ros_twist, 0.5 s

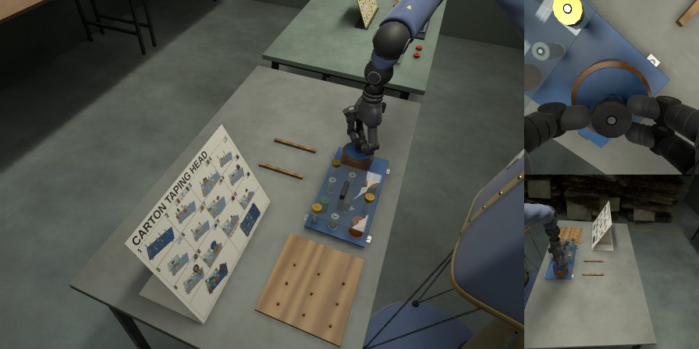R 531 -180 105, -1 0 -100, 74 -67 -1, 33, tips 0 -31 159, 15 24 160, -15 24 161. Base. Camera 285 740 903, 39 -57 -73, -82 -57 0

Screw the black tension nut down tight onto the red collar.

twist: {linear: {x: 0.001, y: 0.001, z: 0.000}, angular: {x: -0.01, y: 0.00, z: -1.14}}
gripper: {position: 0.013}
thumb: {thumb_x: 0.000, thumb_y: 0.031, thumb_z: -0.012}
index: {index_x: 0.000, index_y: -0.019, index_z: -0.009}
middle: {middle_x: 0.000, middle_y: -0.022, middle_z: -0.010}
cmd_vel: {linear: {x: 0.000, y: 0.000}, angular: {z: 0.000}}
